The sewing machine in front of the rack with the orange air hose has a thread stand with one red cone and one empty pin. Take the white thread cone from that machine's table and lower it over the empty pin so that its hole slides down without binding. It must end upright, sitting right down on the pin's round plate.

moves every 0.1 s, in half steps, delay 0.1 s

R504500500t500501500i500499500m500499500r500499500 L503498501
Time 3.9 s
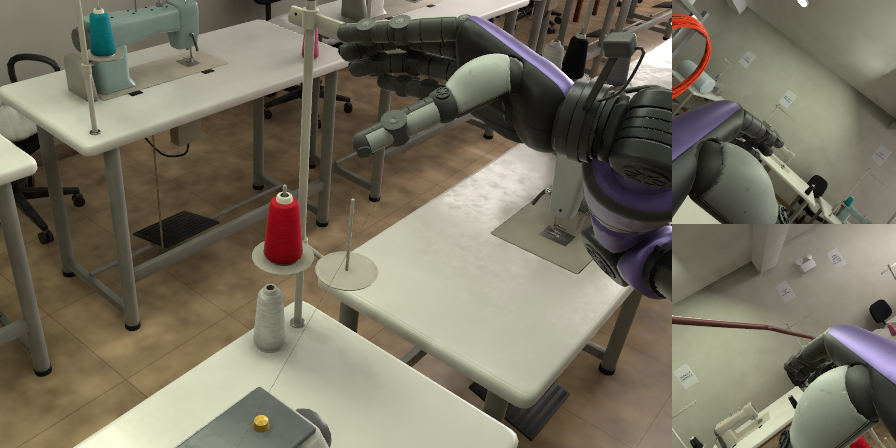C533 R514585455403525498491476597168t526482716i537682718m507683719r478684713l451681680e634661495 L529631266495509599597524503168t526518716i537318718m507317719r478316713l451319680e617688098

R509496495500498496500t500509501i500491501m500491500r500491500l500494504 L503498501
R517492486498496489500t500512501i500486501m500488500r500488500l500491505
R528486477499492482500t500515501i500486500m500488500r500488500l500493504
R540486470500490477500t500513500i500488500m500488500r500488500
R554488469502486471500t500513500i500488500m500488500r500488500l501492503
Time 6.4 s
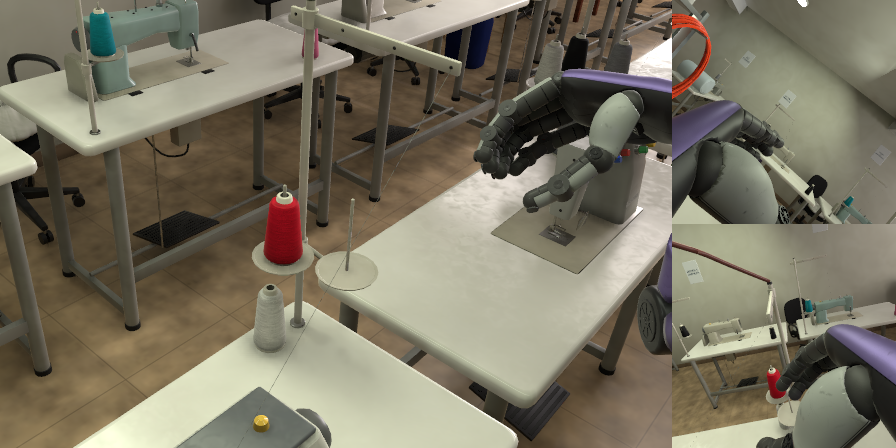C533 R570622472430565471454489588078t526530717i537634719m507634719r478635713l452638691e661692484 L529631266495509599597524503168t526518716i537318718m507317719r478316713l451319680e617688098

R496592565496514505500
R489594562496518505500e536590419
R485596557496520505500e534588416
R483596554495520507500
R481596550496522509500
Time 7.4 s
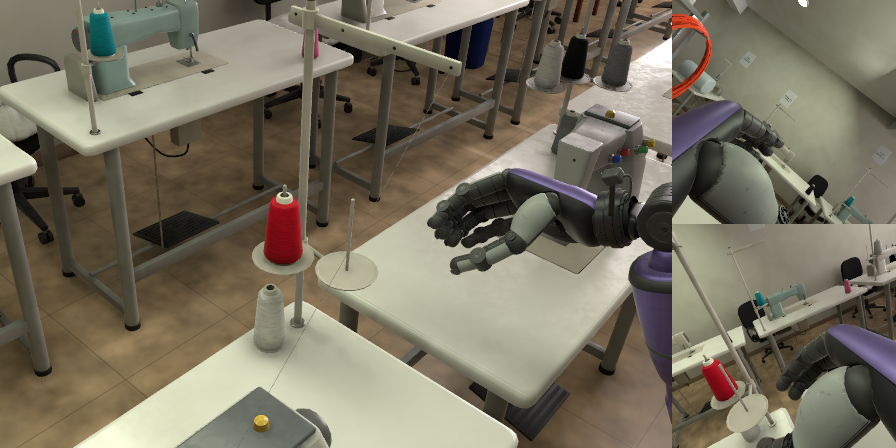C533 R559673502418556489483494598078t526530717i537634719m507634719r478635713l452638691e673738436 L529631266495509599597524503168t526518716i537318718m507317719r478316713l451319680e617688098

R458600520497532506500
R450600513499534505500
R444598507499534505500e422544377
R434592501497534506500e403536371
R426586496497534506500e389526375
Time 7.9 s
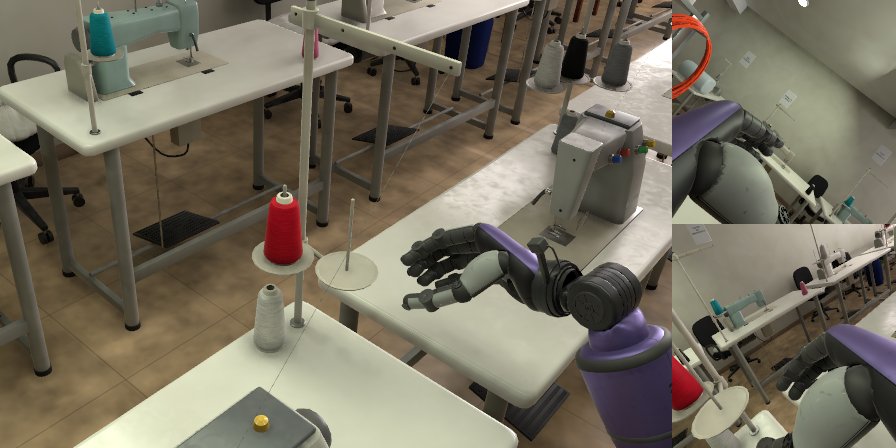C533 R547700509416552513512495599078t526530717i537634719m507634719r478635713l452638691e664752404 L529631266495509599597524503168t526518716i537318718m507317719r478316713l451319680e617688098

R416580491498534504500e408514405
R410574487498534504500e433504448
R402564487498532504500e440498484
R399558485498528504500e437496511
R404544486497524502500e438492536
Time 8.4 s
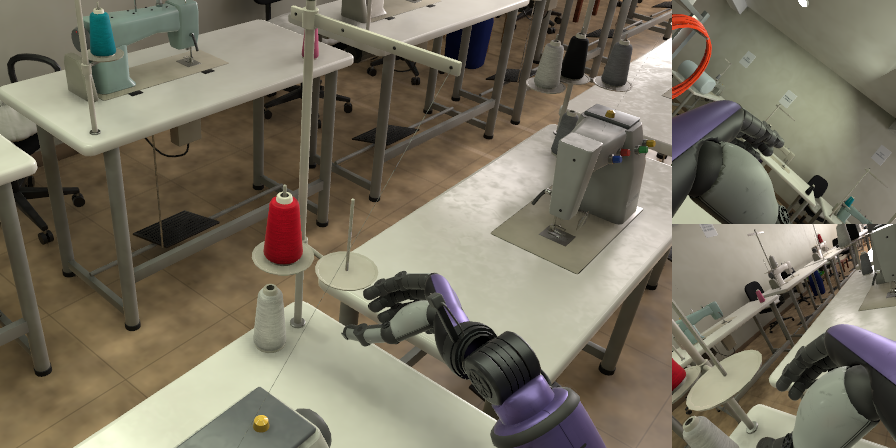C533 R525721509423550539544498590078t526530717i537634719m507634719r478635713l452638691e647755384 L529631266495509599597524503168t526518716i537318718m507317719r478316713l451319680e617688098

R420534489497518502500e444490551
R440522493497510502500e457488557
R456514495494504501500e467490556
R477504500496500500500e480490542
hold
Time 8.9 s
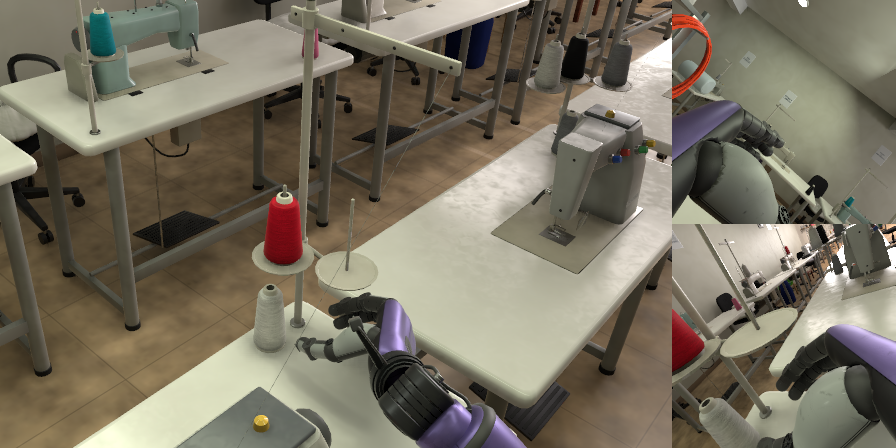C533 R508729507430549552559499581078t526530717i537634719m507634719r478635713l452638691e635754392 L529631266495509599597524503168t526518716i537318718m507317719r478316713l451319680e617688098

R500496500
hold
hold
hold
R504498500
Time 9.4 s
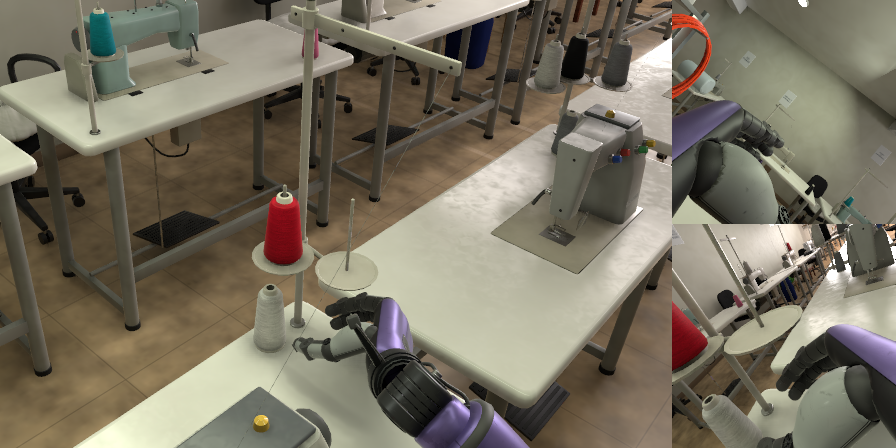C533 R508729507429550550558500582078t526530717i537634719m507634719r478635713l452638691e635753394 L529631266495509599597524503168t526518716i537318718m507317719r478316713l451319680e617688098

R505498501
hold
hold
hold
R484500505t500501500r500495500l500496500e479492528
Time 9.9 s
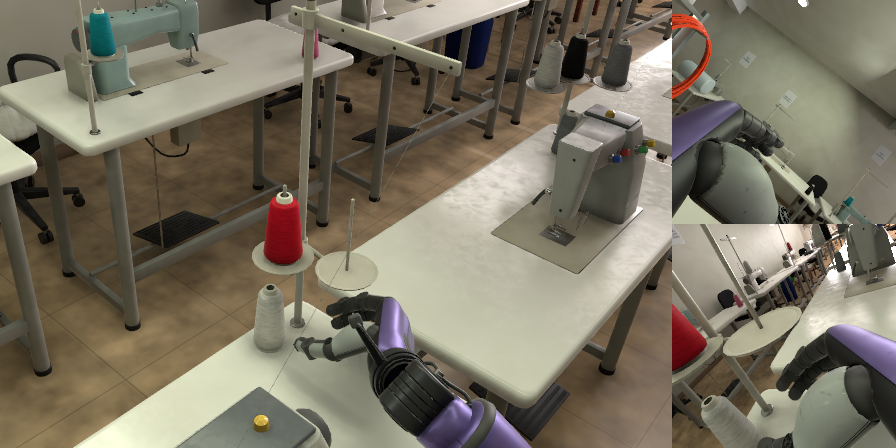C533 R508729507429550550557500582078t526530717i537634719m507634719r478635713l452638691e636753395 L529631266495509599597524503168t526518716i537318718m507317719r478316713l451319680e617688098

R467500510500502500500t501509500i500496500m500498500e471486558
R449500520500504500500t500503500i500497500m500497500r500497500l500497500e455478570
R439502526t500508500i500496500r500499500l500499500e436476553
R440498528497500499500t501518497i500490499m500493499e429476534
R449500527497500499500t500503500i500498500m500499500e434478522
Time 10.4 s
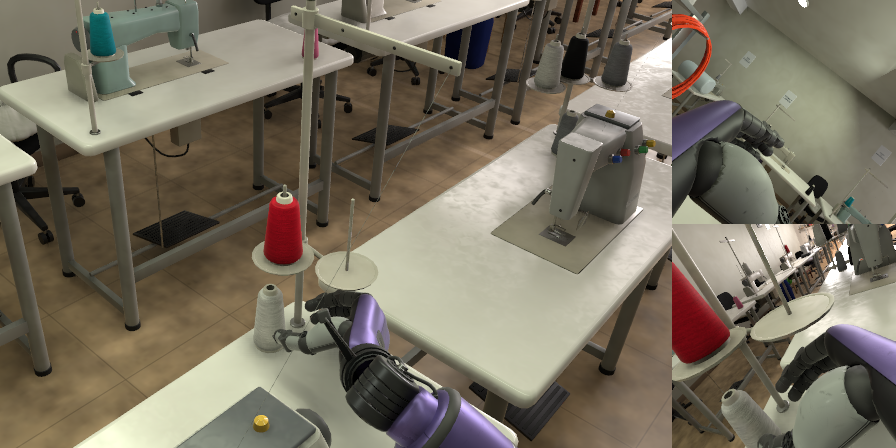C533 R496730512431549552560499580068t526536717i537630719m507631719r478631713l452635691e630750406 L529631266495509599597524503168t526518716i537318718m507317719r478316713l451319680e617688098

R459496526t500494500i500501500m500499500
R468498521t499488502
R477496516
R485496511
R494498506
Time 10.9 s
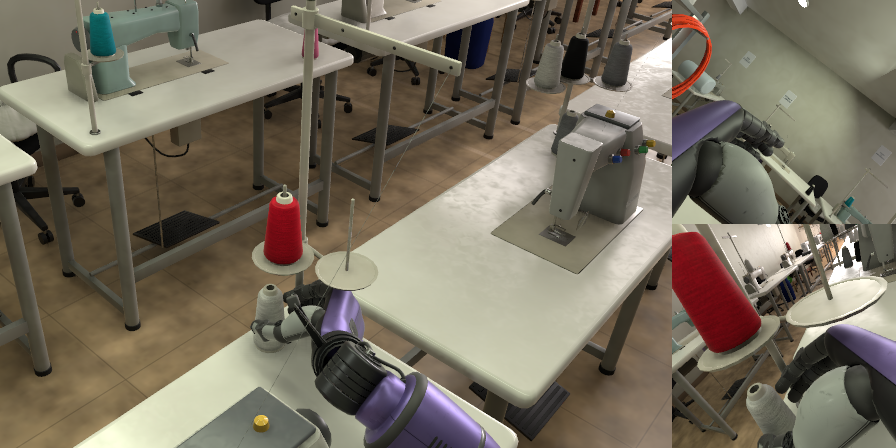C533 R486730518431550552560500580069t526534718i537629719m507629719r478631713l452634691e619746410 L529631266495509599597524503168t526518716i537318718m507317719r478316713l451319680e617688098

hold
hold
hold
R501498502t500506499i500497500m500497500r500496500l500496500
Rt500514499i500489500m500489500r500488500l500488500
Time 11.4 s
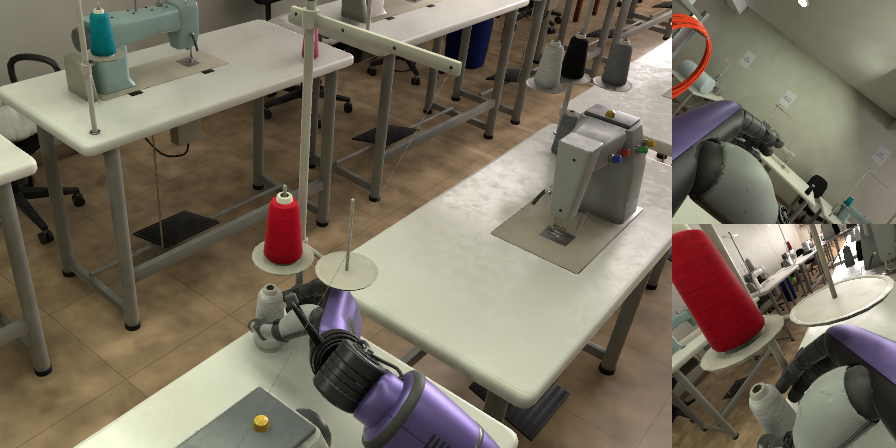C533 R486730518431550552560500580069t526534718i537629719m507629719r478631713l452634691e618746410 L529631266495509599597524503168t526518716i537318718m507317719r478316713l451319680e617688098

R499498503t500513500i500489500m500489500r500488500l500488500
Rt500510500i500489500m500489500r500488500l500488500
R499498503t500498500i500501500m500499500r500494500l500494500
Rt501510497i500496499m500499499r500498500l500498500
Rt502524494i500490497m500496498
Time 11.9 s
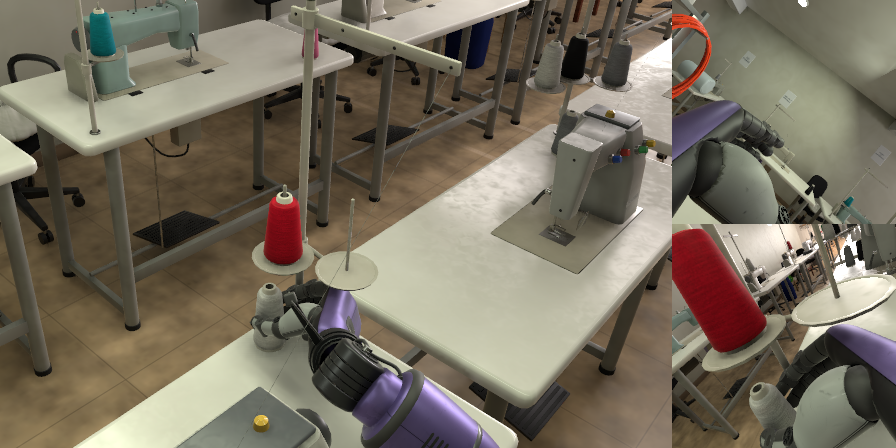C533 R485729519431550552560500580051t526543718i537620720m507619719r478615713l452619691e618746411 L529631266495509599597524503168t526518716i537318718m507317719r478316713l451319680e617688098

Rt503533491i499483496m500493498
Rm500492498
R503496501t502531491i499481495m500489497r500498500l500498500
hold
R504496500
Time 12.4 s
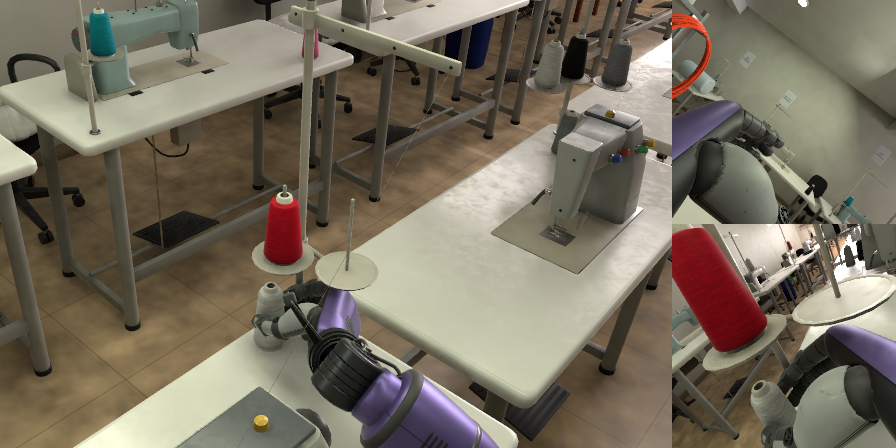C533 R485729519431550552560500580047t526547717i536620719m507620719r478615713l452619691e618746411 L529631266495509599597524503168t526518716i537318718m507317719r478316713l451319680e617688098

R510494494
R519494485
R533492474e515508489
R546492464e529512486
R561490453500498500500
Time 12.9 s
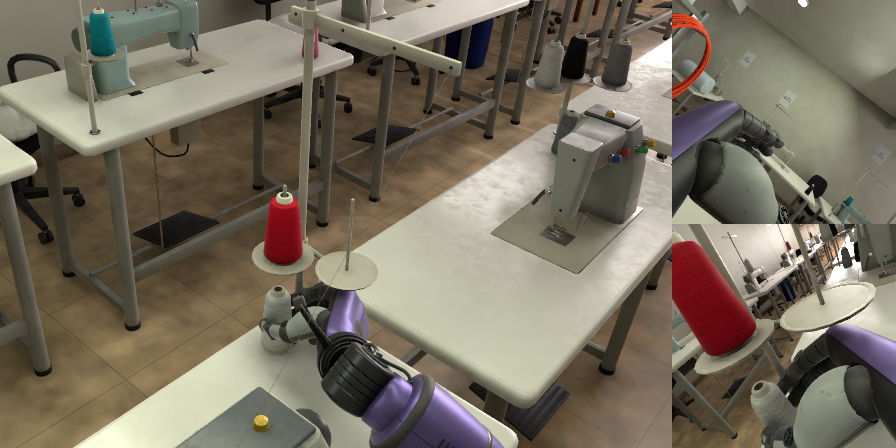C533 R490728515431550552560500580047t526547717i536620719m507620719r478614713l452618691e621747409 L529631266495509599597524503168t526518716i537318718m507317719r478316713l451319680e617688098

R570488446500496500500
R583484443500494500500e567520473
R591476445500492500500e579516480
R597470451500488500500e584512486
R599466459500486500500e590508492
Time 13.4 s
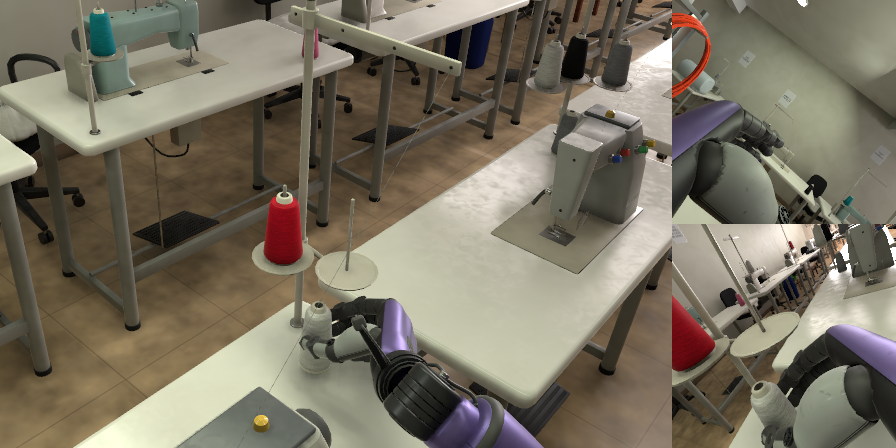C533 R511724500428550548555500583047t526547717i536620719m507620719r478614713l452618691e640752402 L529631266495509599597524502168t526518716i537318718m507317719r478316713l451319680e617688098

R601468472500482500500e604500505
R601470483500478500500e618490513
R599474503500472500500e612488498
R591474521502468499500e594490483
R577458537503468501500e582478522
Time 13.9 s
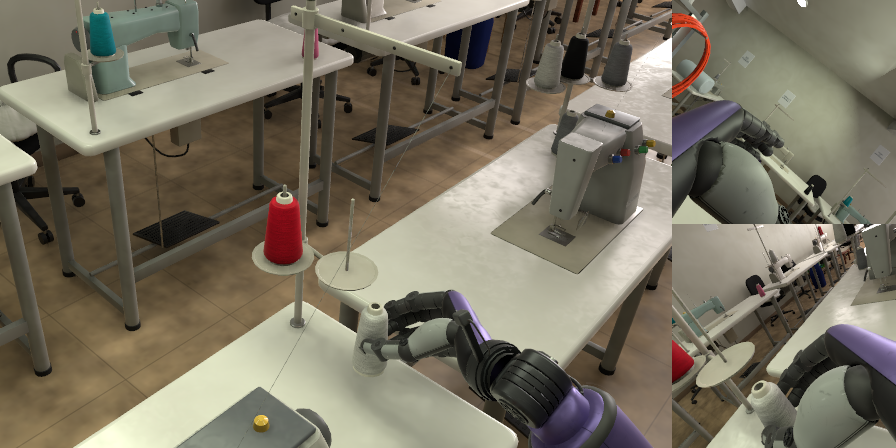C533 R535717494419550530535501594046t526547717i536620719m507620719r478614713l452617691e673751402 L529631266495509599597524503168t526518716i537318718m507317719r478316713l451319680e617688098

R564436546503470501500
R553416548503474501500
R541400543504478500500e537442617
R528392537503480498500e516442620
R520390530503482498500e497442615
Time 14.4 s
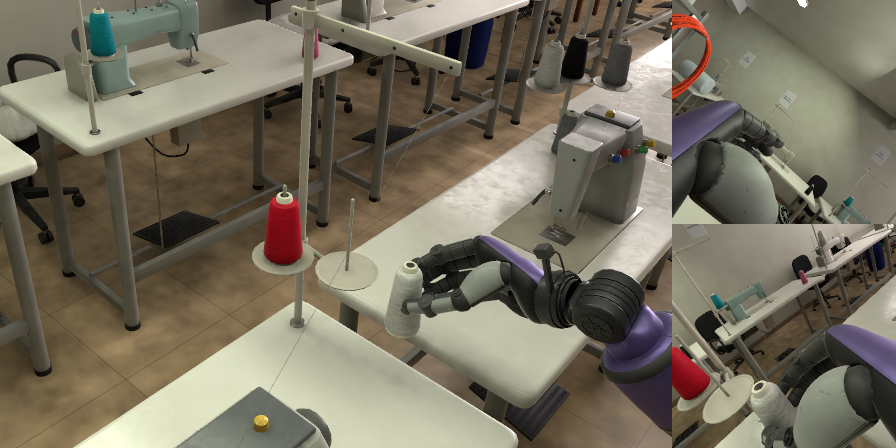C533 R548696503413550504506501600046t526547717i536620719m507620719r478614713l452617691e699737421 L529631266495509599597524503168t526518716i537318718m507317719r478316713l451319680e617688098

R512388525504484500500e482442609
R503388521504486500500e471442607
R495388519503486501500e461440605
R487388521504484502500e453436603
R481390523504484502500e448432602
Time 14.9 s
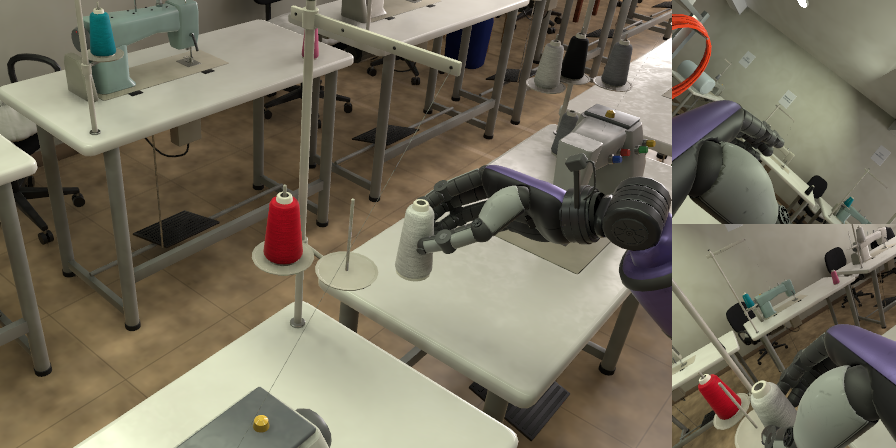C533 R549667507415551489488501599046t526547717i536620719m507620719r478614713l452617691e700720449 L529631266495509599597524503168t526518716i537318718m507317719r478316713l451319680e618688098

R475392521503484501500e441428598
R467392519501484502500e437424594
R459396517502486503500e435420588
R444410516504484502500
R431426512505484504500
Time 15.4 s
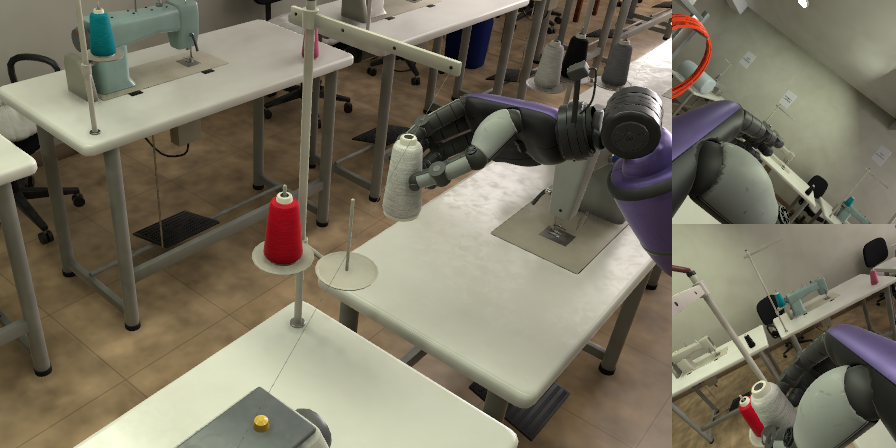C533 R539639511418551473470501595046t526547717i536620719m507620719r478614713l452617691e686701473 L529631266495509599597524503168t526518716i537318718m507317719r478316713l451319680e617688098

R428450507503484505500
R434474506502488503500
R447492505500494504500
R460500502501500506500e482480513
R479504500501502506500
